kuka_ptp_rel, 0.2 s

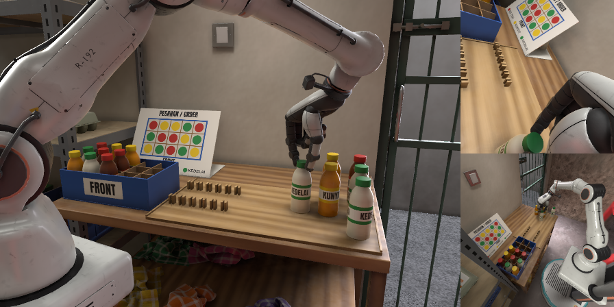R joints 38 37 74 12 89 -131, 622 -278 145, 0 0 -100, 59 81 0, 15, tips 21 39 177, 22 89 179, 9 62 105, -14 57 93, -31 55 84. Torso joints 466. Camera -200 -496 379, 86 45 -25, 46 -89 0

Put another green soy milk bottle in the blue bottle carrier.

PTP_REL {A1 0.01, A2 0.01, A3 0.05, A4 0.03, A5 -0.06, A6 -0.02}
GRIP(0.0)
SET_thumb({thumb_x 2.4, thumb_y 16.9, thumb_z -4.7})
SET_index({index_x 2.9, index_y -17.4, index_z -4.8})
SET_middle({middle_x 0.4, middle_y -0.7, middle_z -4.5})
SET_ring({ring_x 0.1, ring_y -0.1, ring_z -3.9})
SET_little({little_x 0.7, little_y 1.0, little_z -4.1})
